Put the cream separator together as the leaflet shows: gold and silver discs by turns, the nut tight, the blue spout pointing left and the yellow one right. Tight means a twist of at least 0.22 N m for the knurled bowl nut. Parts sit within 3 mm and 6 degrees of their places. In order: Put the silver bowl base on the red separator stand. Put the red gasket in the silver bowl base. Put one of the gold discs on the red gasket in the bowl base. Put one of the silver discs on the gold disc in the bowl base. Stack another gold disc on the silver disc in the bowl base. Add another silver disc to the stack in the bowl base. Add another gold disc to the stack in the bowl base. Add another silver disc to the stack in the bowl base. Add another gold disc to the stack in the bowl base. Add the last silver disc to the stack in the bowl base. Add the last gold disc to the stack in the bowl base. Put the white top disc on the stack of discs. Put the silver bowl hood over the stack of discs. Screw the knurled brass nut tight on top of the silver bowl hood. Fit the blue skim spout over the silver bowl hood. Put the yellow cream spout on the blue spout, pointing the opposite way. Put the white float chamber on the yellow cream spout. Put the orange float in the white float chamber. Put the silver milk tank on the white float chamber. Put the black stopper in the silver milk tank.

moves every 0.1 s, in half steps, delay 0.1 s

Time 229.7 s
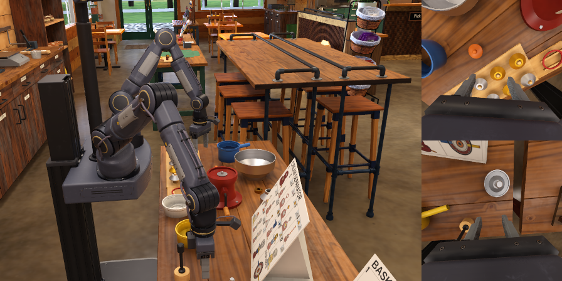C521 R494684475500600500511500401045e461571522 L486679682500600500445500417072e449552698

R543488493
R558486488
R567486488
R563488488
R549496491
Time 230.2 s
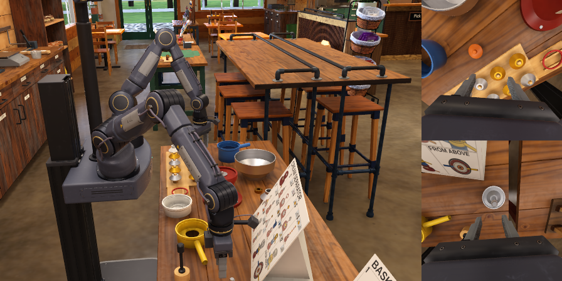C521 R507682473500600500511500401045e466576523 L486679682500600500445500417072e449552698

R529504495
R513512499
R503514501
R498510501
hold
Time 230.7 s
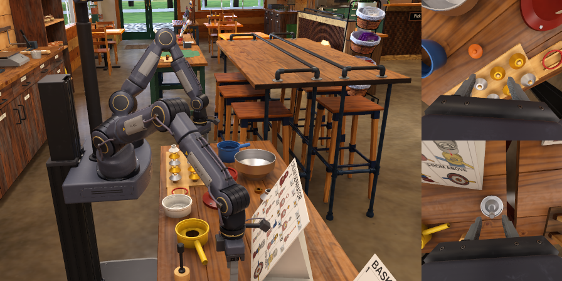C521 R513684472500600500511500401045e470583522 L486679682500600500445500417072e449552698

R498498501
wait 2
R498506501
R498516501
R498534501
R498546501
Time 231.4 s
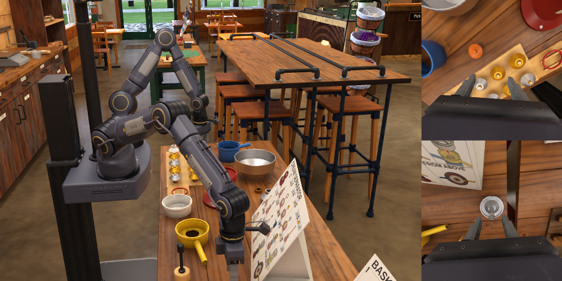C521 R513687472500600500511500401045e470584522 L486679682500600500445500417072e449552698

R498554501
R498548501
R498536501
R498520501500500500460
R498508501500500500460
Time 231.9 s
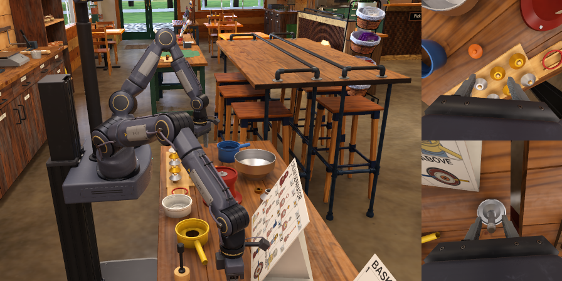C521 R513699471500600500511500401045e472592519 L486679682500600500445500417072e449552698

R497502504500500500460
hold
R498496501499500498460
hold
hold
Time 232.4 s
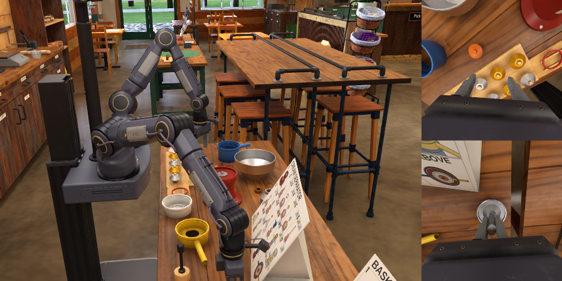C521 R513700472500600500511500401016e472593519 L486679682500600500445500417072e449552698

hold
R499496503
R499484503
R499470507
R498456529
R497450559e502438539
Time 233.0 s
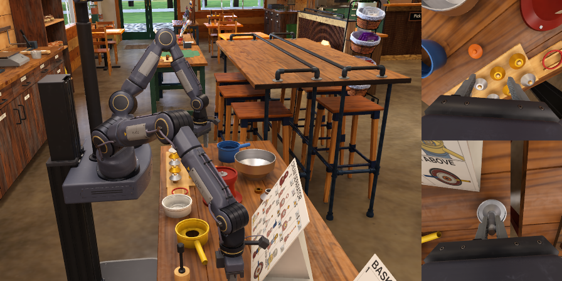C521 R513696472500600500511500401015e472591520 L486679682500600500445500417072e449552698

R497450594e505424557
R498452618
R495456632
R495458637
R496460639
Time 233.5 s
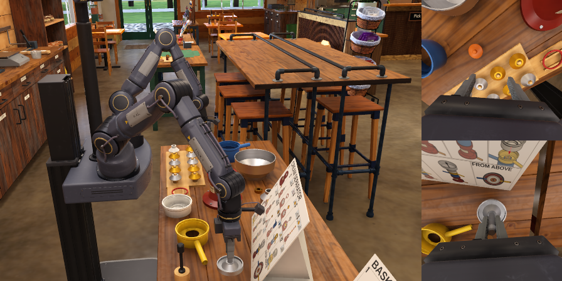C521 R512685499501600500511499401015e471572534 L486679682500600500445500417072e449552698

R496462639
R497464640
R496466639
R495466637
R497466640
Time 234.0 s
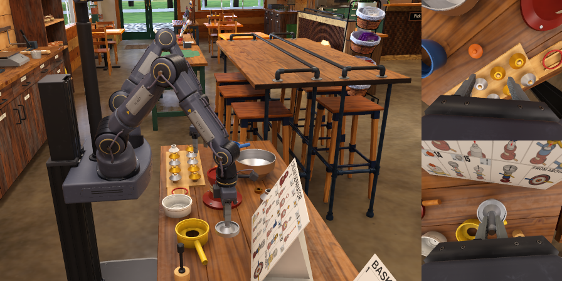C521 R511676534501600500511500401015e467557552 L486679682500600500445500417072e449552698

R498466638e484472580
R498468638
R494468639
R495468637
R496468639
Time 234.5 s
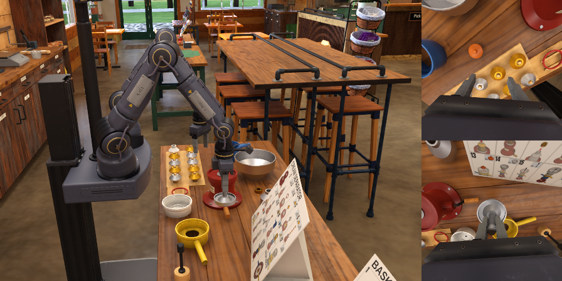C521 R510668570500600500510499401015e462549572 L486679682500600500445500417072e449552698

R497468640
R496470639
R497470636
R496474623e483508568
R498478609e487510561
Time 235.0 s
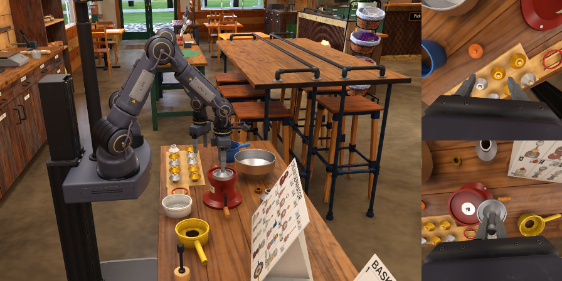C521 R510661605500600500510499401015e456547590 L486679682500600500445500417072e449552698

R498486580
R498496556
R497508526
R499516507
R499514498
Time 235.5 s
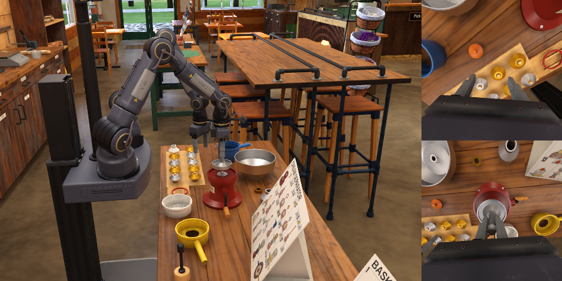C521 R509660621500600500511500401015e454549601 L486679682500600500445500417072e449552698

hold
R497498499
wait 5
R498498496
R500498496
hold
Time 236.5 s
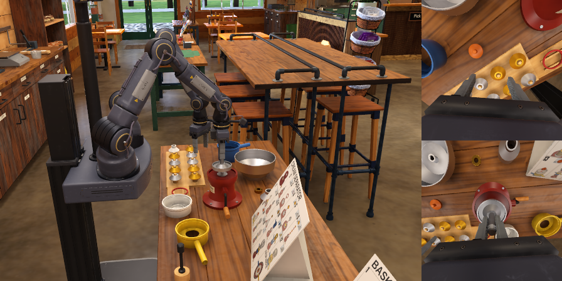C521 R509662621500600500511500401015e455550601 L486679682500600500445500417072e449552698

hold
R497498499
hold
R497504499
R499510498
R498518496
R498520496
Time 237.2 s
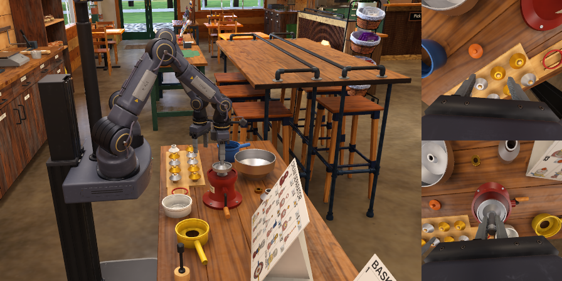C521 R510663621500600500511500401015e455551602 L486679682500600500445500417072e449552698

R497518499
R497514499
R497508499
R498506496
hold
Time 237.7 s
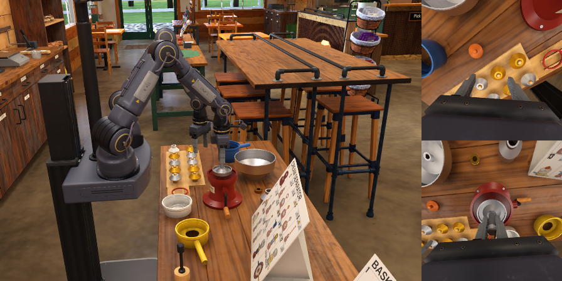C521 R510667621500600500510500401015e457552602 L486679682500600500445500417072e449552698

hold
R498504496498472501500
R498504496498444501500
R498504496500430500500
R498504496500428500500
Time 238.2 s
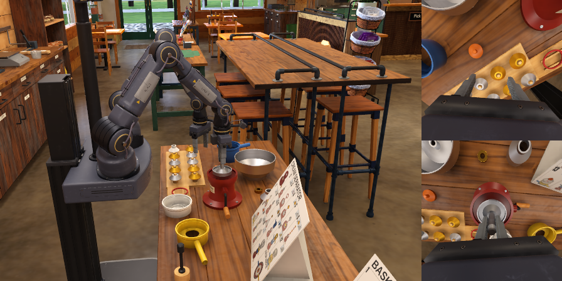C521 R510667621500600500533500406016e458552601 L486679682500600500445500417072e449552698

R498504496500426500500
R496502497498428501500
R498502496498428501500
R498502496500426500500
R498502496500426500500e513504481
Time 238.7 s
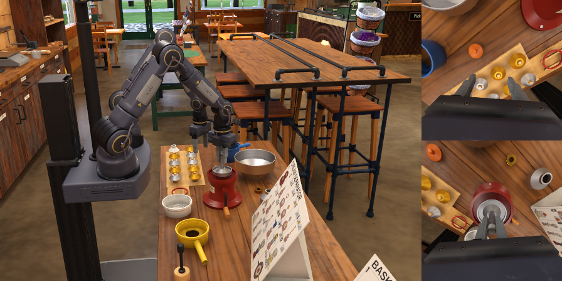C521 R510667621500600500581500442015e462552594 L486679682500600500445500417072e449552698

R496502497499426498500
R498502496499428498500
R498502496500434500500
R498502496500466500500
R498502496497496499500
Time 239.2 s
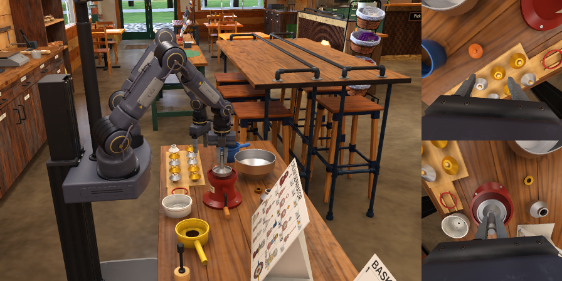C521 R510667621500600501600500496015e465553588 L486679682500600500445500417072e449552698

R498502496497508499500
R498502496
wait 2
R498502496
R498508496500500500530
hold
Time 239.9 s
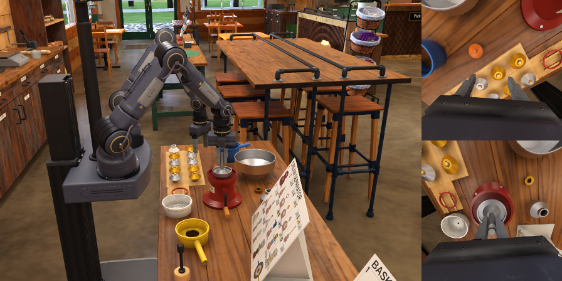C521 R510668621500600500600500493015e465553588 L486679682500600500445500417072e449552698

hold
hold
hold
hold
hold
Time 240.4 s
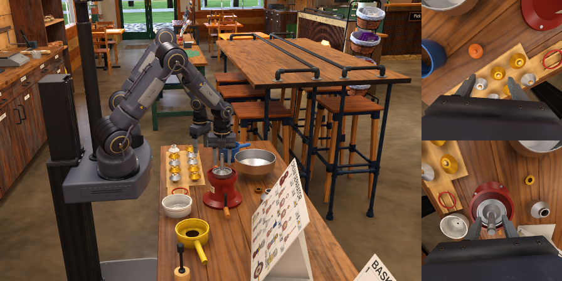C521 R510669620500600500600500493045e466554588 L486679682500600500445500417072e449552698

R497486499
R497470499
R498446501
R498430501
R496428500500498500500
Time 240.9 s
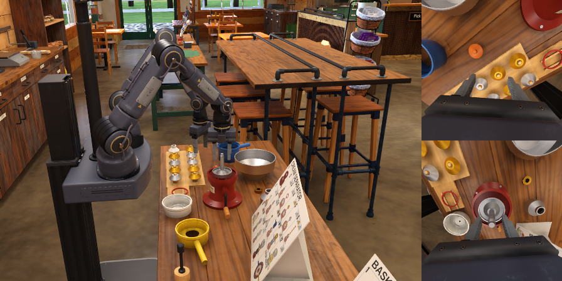C521 R510661621500600500600500493045e463551586 L486679682500600500445500417072e449552698

R490436502500494500500
R478460506500490500500
R463486511500486500500
R435516517498482501500
R415536522500480500468
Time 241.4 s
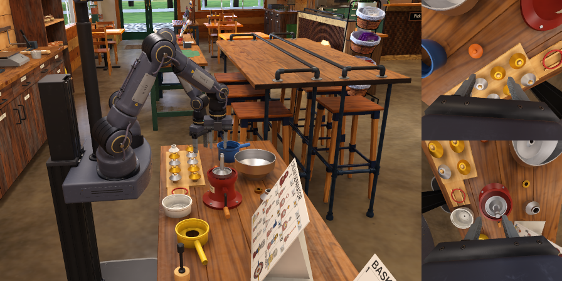C521 R505651622500600500600500501045e456546582 L486679682500600500445500417072e449552698

R396554524500480500500
R389564523500480500500
R387574522500480500500e488504550
R394580518500482500500e492512563
R407586514500484500500e502524576
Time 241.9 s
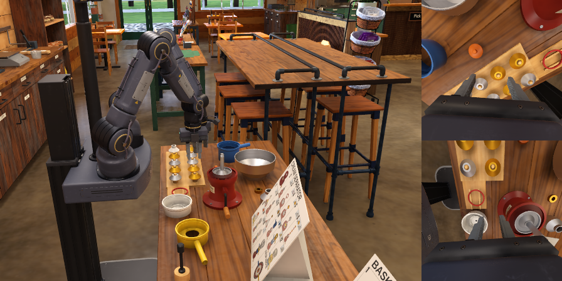C521 R478667628501600500598500519027e452544589 L486679682500600500445500417072e449552698

R422592512501486502500e512536587
R446590507501490502500e520546586
R470578503e522548571
R487556500500498500500e520540548
R494534501
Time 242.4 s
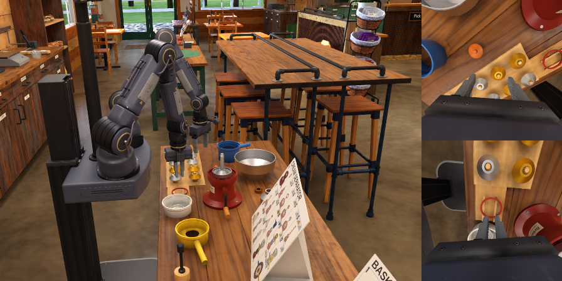C521 R464689630500600499596500527013e454554610 L486679682500600500445500417072e449552698

R497516499
R499504498502500499500
hold
R499498498
hold
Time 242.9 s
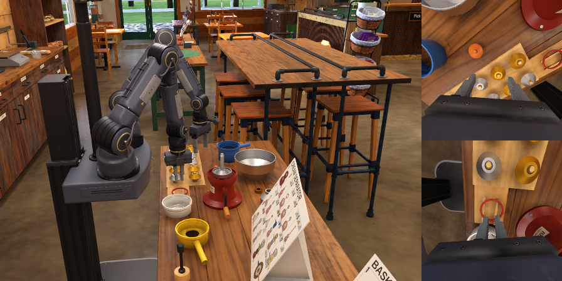C521 R464692630500600500596500528013e456557613 L486679682500600500445500417072e449552698

hold
R498510501
R498522501
R500536500
R500542500
R499546498
R499544498
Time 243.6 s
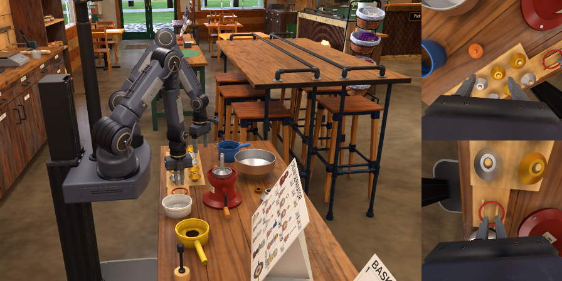C521 R464699631500600500596500528013e458563618 L486679682500600500445500417072e449552698

R499536498
R499524498500500500527
R497512499
hold
hold
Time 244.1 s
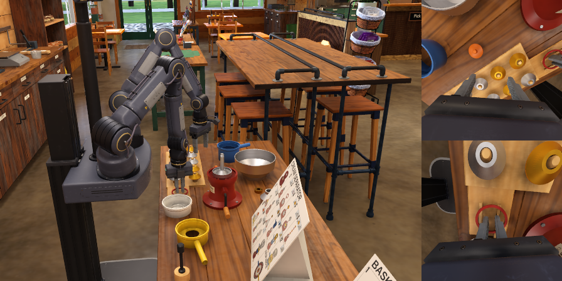C521 R464706631500600500596500528018e460570624 L486679682500600500445500417072e449552698

hold
R499502498500500500497
hold
hold
hold
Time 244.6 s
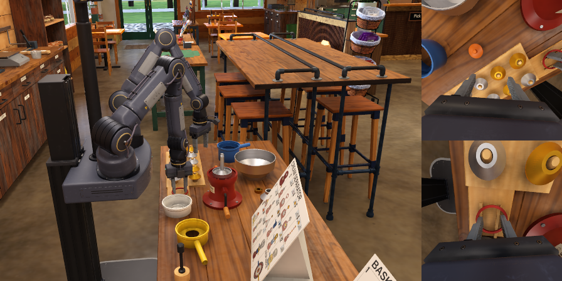C521 R464706631500600500596500528036e461570623 L486679682500600500445500417072e449552698

hold
R497498499500500500504
hold
hold
R499500498
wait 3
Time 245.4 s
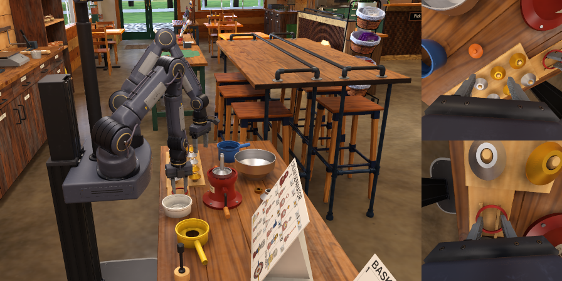C521 R464706631500600500596500528039e461570624 L486679682500600500445500417072e449552698

hold
R499492498
R499484498
R497472499
R497464499
R497468499
R499478498
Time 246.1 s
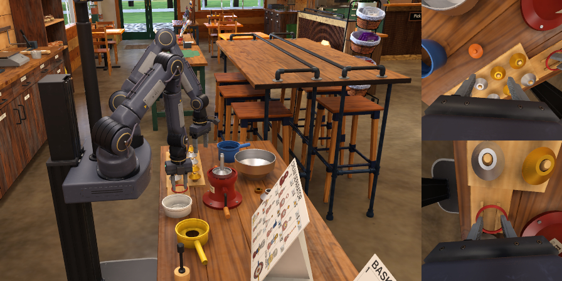C521 R464702631500600500596500528039e459565620 L486679682500600500445500417072e449552698

hold
hold
hold
R500484500
R502466499
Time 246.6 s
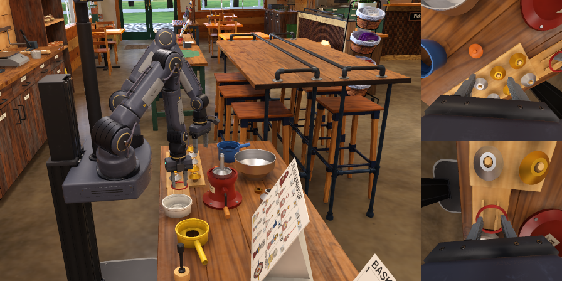C521 R464699631500600500596500528039e458563618 L486679682500600500445500417072e449552698

R507434497
R517408494 L498500496
R537388489 L494502487500504500500
R557382485500502500500 L491508476500510500500
R577384480 L483518453500520500500
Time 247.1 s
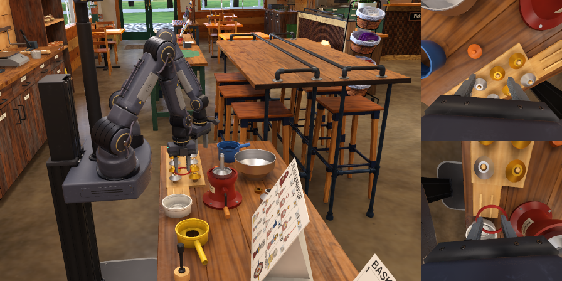C521 R469678630500600500596500528039e454550602 L486679681500600500443500418072e450553698

R588394477500502500500 L479530435500528500500
R603404474500502500500 L474536421500534500500
R611418473e507498457 L473540422499536498500
R609442474500502500500 L478538439499530498500
R600464478499502498500 L484536461500520500500
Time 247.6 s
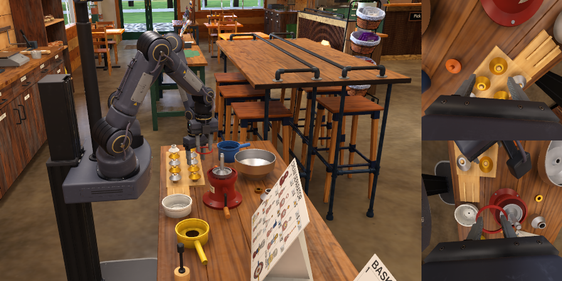C521 R494653624500600500597500526039e453544581 L480688664500600500423500436072e458556686

R580484483499502498500 L491530480500510500500
R556500487 L497522493
R527512492 L498512501
R507520497 L498504501
R500514500
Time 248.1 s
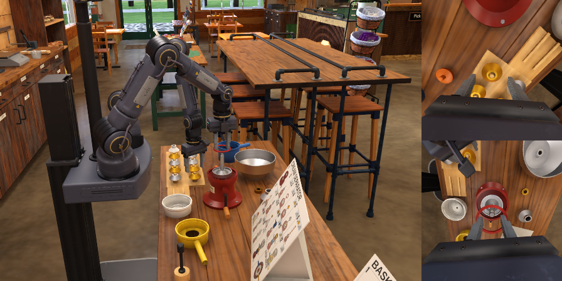C521 R510652620500600500597500525039e459548580 L479694661500600500419500441072e463560678

R498506501
hold
hold
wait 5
R497514504 L499508498
R497530504 L499520498
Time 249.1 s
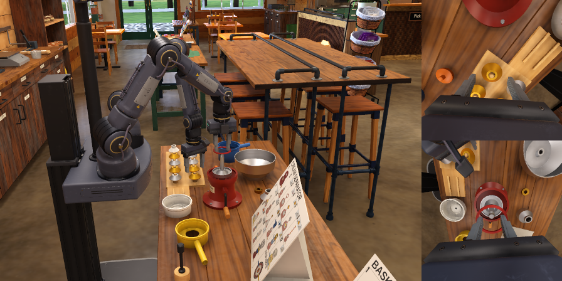C521 R510654620501600500597499525039e460548581 L479694660500600500419500441072e463560678

R497554504 L499536498
R497570499 L498544501
R497574499 L498538501
R497570499 L497526499500500500480
R498552501 L499512498
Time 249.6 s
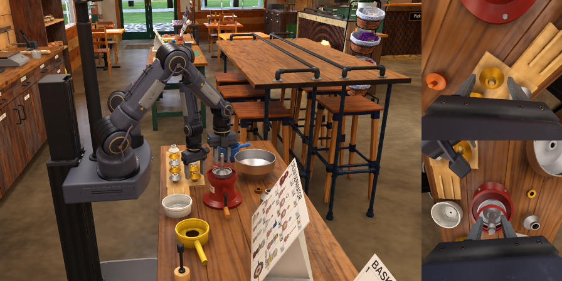C521 R510670621500600500597500525039e466554585 L479703660500600500419500441072e469567673

R497534499500500500490
R497516499500500500490
R498504501500500500490
hold
R498500501500500500503 L498498501500500500493
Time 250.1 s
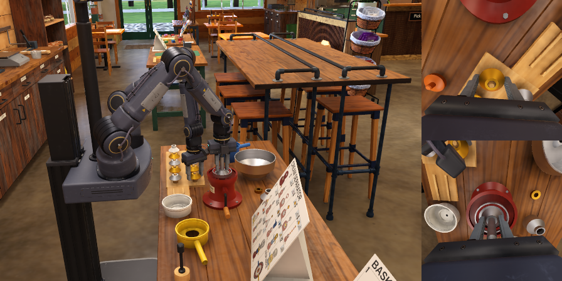C521 R510676621500600500597500525030e470558587 L479704660500600500419500441057e470568672

R498488501 L498498501500500500504
R498472501
R497450499
R497442495500502500500
R502446477500508500500
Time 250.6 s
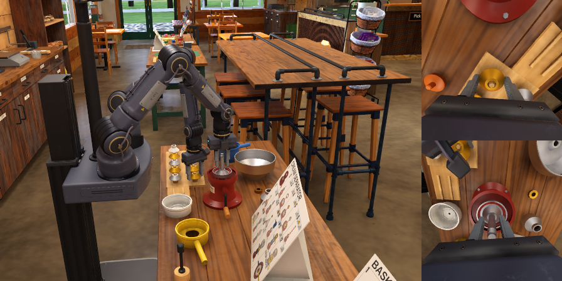C521 R510669621500600500597500525033e468555586 L479704660500600500419500441057e470568672

R509462454500516500500
R517478419500528500500 L499486498
R524494394500540500540 L499470498
R532516379500552500540e507504464 L499448498
R541536379500558500540 L501430497
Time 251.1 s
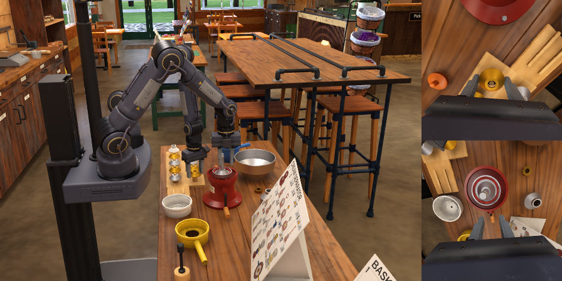C521 R514663603500600500600500501033e464551576 L479700660500600500419500441057e468566673

R545550389500556500540 L513410481
R546554395500552500540 L527398463
R542548410500544500500 L539394447
R533538429499534498500 L547398434
R524526451499524498500 L555402424500498500500
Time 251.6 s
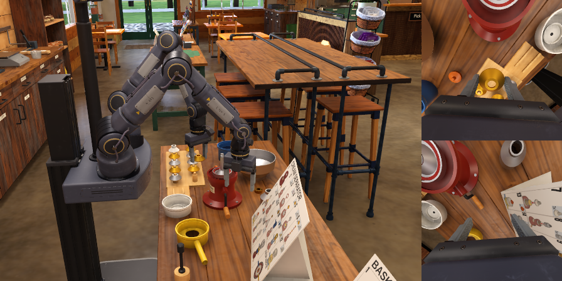C521 R526675577500600501591501458089e472558568 L486676652500600500419500441057e455553683

R512516470499516498500 L558408420
R506506489 L561420419
L563428413
L562446416
R498498501 L554462426
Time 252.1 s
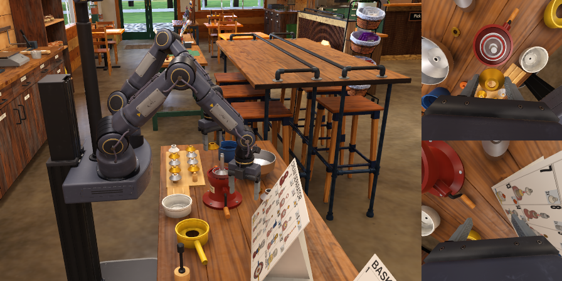C521 R529678571500600500586500449089e475562566 L502655631500600500420500440057e454551677

L539484447
L526498466
L512514483
L504518494
L498514501
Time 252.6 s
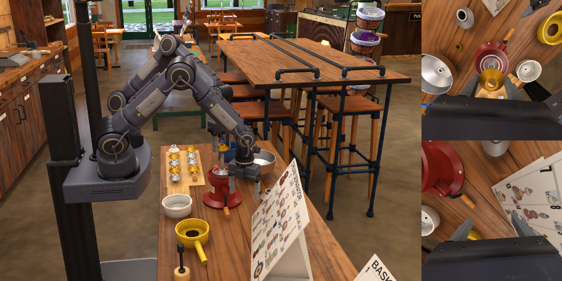C521 R529678571500600500586500449089e475562566 L510654621500600500420500440057e460557668

hold
hold
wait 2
L499514503
L499530503
L499554503
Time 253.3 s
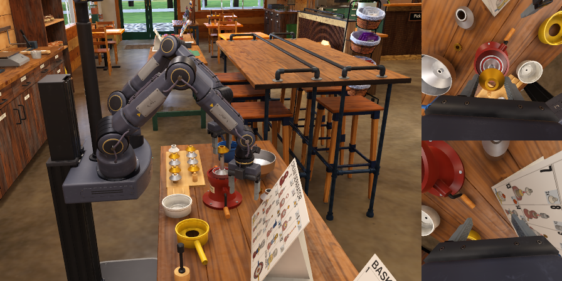C521 R529678571500600500586500449089e475562566 L510656621500600500420500440057e460558668

L498568501
L498572501
L498564501
L498548501
L496534502499500498515
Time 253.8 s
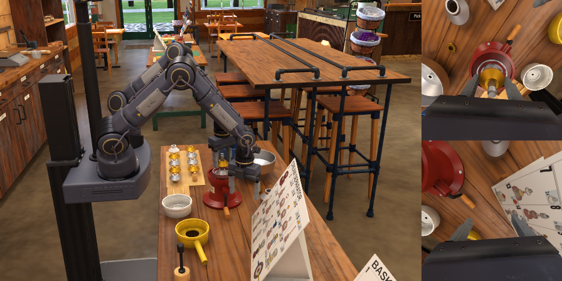C521 R529678571500600500586500449089e475562566 L510672621500600500420500440057e466564664

L499516503
L499504503
hold
hold
hold
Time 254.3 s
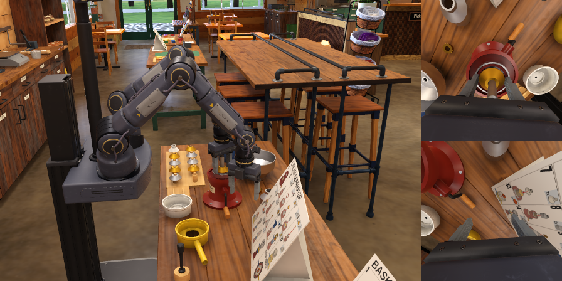C521 R529678571500600500586500449089e475562566 L510676621500600500420500440067e468566663

L495498503
L490492511
L481486522
L470476540
L453472555
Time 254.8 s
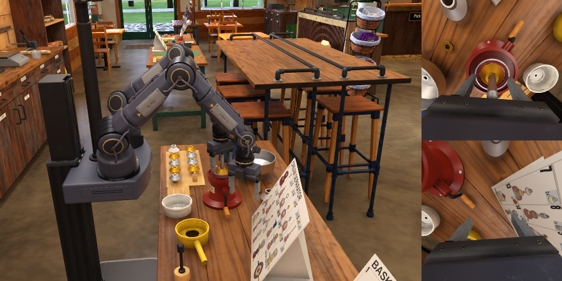C521 R529679571500600500586500449089e475562566 L508675623500600500420500440072e467565665

L432482567500502500500
L414502571501504502500
L399524571501506502500
L390538571500506500500
L387546566500506500500
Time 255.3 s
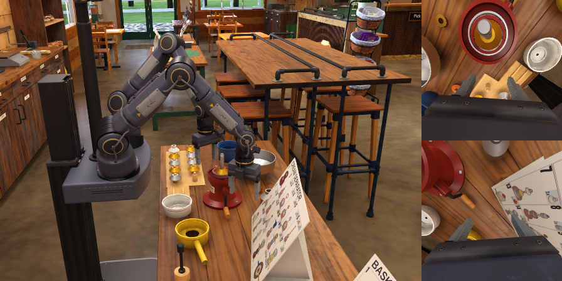C521 R529678571500600500586500449089e475562566 L490674639500600500418500442072e457554675

L388550563500506500500
L395550558501506502500
L404548554501506502500
L426540541
L445534530500502500500
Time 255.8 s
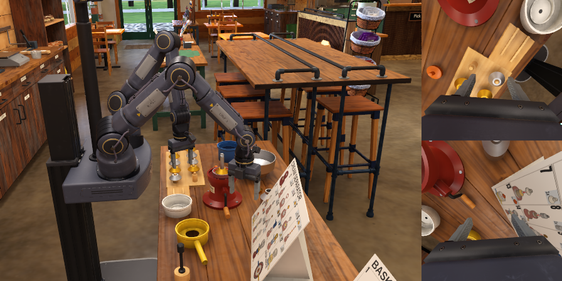C521 R529678571500600500586500449089e475562566 L464686654500600500415500447072e454552670

L473528513
L489526505
L498516501
hold
hold
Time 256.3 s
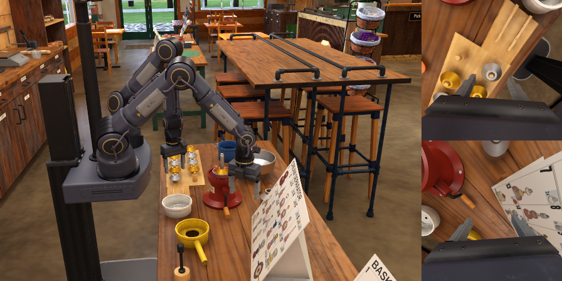C521 R529678571500600500586500449089e475562567 L457694658500600500415500447072e457557655

hold
hold
L498510501
L498522501
L498536501
L498544501
